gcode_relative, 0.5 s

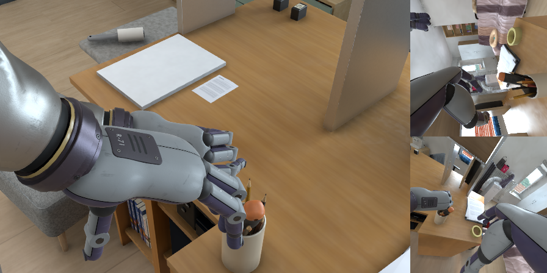R 370 -343 1238, 0 0 -100, 99 -12 0, 106, tips 16 -12 136, 28 115 137, 6 116 138, -18 116 134. L 530 -171 1120, 83 27 -49, -40 90 -19, 24, tips 16 -19 137, 25 -83 138, 6 -37 98, -11 -30 88. Camera 296 -598 1606, 32 66 -68, 90 -44 0

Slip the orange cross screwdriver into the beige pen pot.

T2 G91 G1 X-12.0 Y2.4 Z13.7 A0.0 B0.0 C0.0 S24.1
